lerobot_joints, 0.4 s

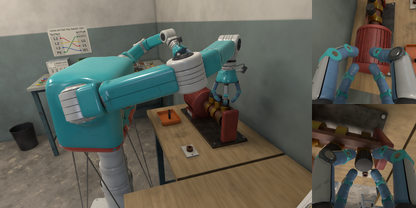R joints 105 25 -75 62 -79 95 -14, 536 -33 186, 1 0 -100, -28 -96 0, 37, tips 0 -25 123, 26 0 123, 0 25 123, -25 0 123. L joints 48 94 -17 130 -73 55 -63, 419 246 274, 49 -57 -66, -56 -79 26, 28, tips 0 20 123, 20 0 124, 0 -21 123, -21 0 123. Torso joints 341. Base. Camera 320 -767 505, -8 91 -40, 100 6 -8
{"right_j1.pos": 105.1, "right_j2.pos": 25.0, "right_j3.pos": -75.0, "right_j4.pos": 61.9, "right_j5.pos": -79.1, "right_j6.pos": 95.0, "right_j7.pos": -14.5, "right_grip.pos": 29, "right_thumb_x.pos": 0.0, "right_thumb_y.pos": -25.3, "right_thumb_z.pos": 123.0, "right_index_x.pos": 25.8, "right_index_y.pos": 0.0, "right_index_z.pos": 122.7, "right_middle_x.pos": 0.0, "right_middle_y.pos": 25.3, "right_middle_z.pos": 122.8, "right_ring_x.pos": -25.3, "right_ring_y.pos": 0.0, "right_ring_z.pos": 123.0, "left_j1.pos": 48.5, "left_j2.pos": 94.1, "left_j3.pos": -17.3, "left_j4.pos": 130.0, "left_j5.pos": -72.7, "left_j6.pos": 55.3, "left_j7.pos": -63.2, "left_grip.pos": 22, "left_thumb_x.pos": 0.0, "left_thumb_y.pos": 20.2, "left_thumb_z.pos": 122.7, "left_index_x.pos": 20.4, "left_index_y.pos": 0.0, "left_index_z.pos": 123.5, "left_middle_x.pos": 0.0, "left_middle_y.pos": -21.0, "left_middle_z.pos": 123.3, "left_ring_x.pos": -20.6, "left_ring_y.pos": 0.0, "left_ring_z.pos": 123.2, "t1.pos": 341.3, "forward.pos": 0.0, "left.pos": 0.0, "turn_left.pos": 0.0}

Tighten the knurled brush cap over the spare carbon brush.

{"right_j1.pos": 103.7, "right_j2.pos": 24.9, "right_j3.pos": -72.4, "right_j4.pos": 62.3, "right_j5.pos": -81.3, "right_j6.pos": 96.2, "right_j7.pos": -69.8, "right_grip.pos": 30, "right_thumb_x.pos": 0.0, "right_thumb_y.pos": -24.6, "right_thumb_z.pos": 123.0, "right_index_x.pos": 25.9, "right_index_y.pos": 0.0, "right_index_z.pos": 122.6, "right_middle_x.pos": 0.0, "right_middle_y.pos": 25.4, "right_middle_z.pos": 122.7, "right_ring_x.pos": -25.1, "right_ring_y.pos": 0.0, "right_ring_z.pos": 123.0, "left_j1.pos": 48.5, "left_j2.pos": 94.1, "left_j3.pos": -17.3, "left_j4.pos": 130.0, "left_j5.pos": -72.7, "left_j6.pos": 55.3, "left_j7.pos": -63.2, "left_grip.pos": 22, "left_thumb_x.pos": 0.0, "left_thumb_y.pos": 20.3, "left_thumb_z.pos": 122.7, "left_index_x.pos": 20.3, "left_index_y.pos": 0.0, "left_index_z.pos": 123.6, "left_middle_x.pos": 0.0, "left_middle_y.pos": -21.1, "left_middle_z.pos": 123.3, "left_ring_x.pos": -20.7, "left_ring_y.pos": 0.0, "left_ring_z.pos": 123.2, "t1.pos": 341.3, "forward.pos": 0.1, "left.pos": 0.0, "turn_left.pos": 0.0}
